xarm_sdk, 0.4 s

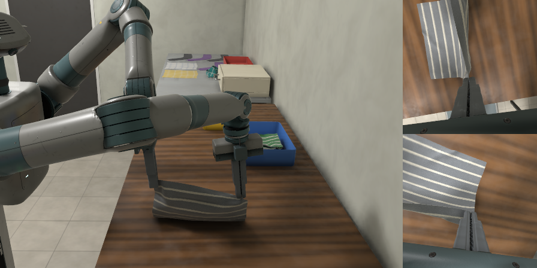R 731 -76 125, 12 0 -99, 98 15 12, 2. L 488 -80 154, 11 0 -99, -2 -100 0, 2. Base. Camera 613 -1010 676, 0 93 -37, 100 1 2
right.set_servo_cartesian([731.5, -75.9, 125.1, 173.2, 1.2, 98.5])
right.set_gripper_position(15)
left.set_servo_cartesian([488.3, -79.7, 153.8, -179.7, -6.3, -1.1])
left.set_gripper_position(12)
base.move(0.0, 0.0, 0.0)

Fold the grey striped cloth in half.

right.set_servo_cartesian([731.5, -80.4, 121.9, 173.4, 1.4, 98.4])
right.set_gripper_position(0)
left.set_servo_cartesian([487.7, -84.0, 149.5, -180.0, -6.3, -1.1])
left.set_gripper_position(10)
